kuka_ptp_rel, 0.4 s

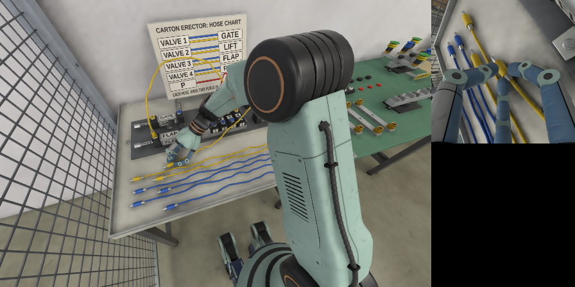R joints -9 25 104 53 61 47, 407 253 23, -20 70 -68, 20 -66 -73, 15, tips 0 -16 147, 14 8 146, -13 8 147. Torso joints 161. Base. Head -17 53. Camera 52 188 553, 58 -18 -80, -29 -96 0

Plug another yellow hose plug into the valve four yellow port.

PTP_REL {A1 -0.24, A2 0.54, A3 0.41, A4 0.52, A5 -0.71, A6 -0.75}
GRIP(14.9)
